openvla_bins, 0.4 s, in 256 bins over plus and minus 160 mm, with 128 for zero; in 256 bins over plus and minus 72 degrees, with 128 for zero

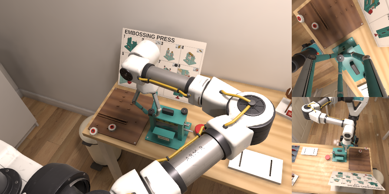R 22 59 998, 9 66 75, 99 -12 -1, 21, tips 0 -17 198, 14 8 199, -15 8 199. Base. Camera 936, -9 -66 -75

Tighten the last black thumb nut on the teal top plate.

128 129 128 130 144 147 34 128 117 131 142 135 133 114 136 133 128 128 128
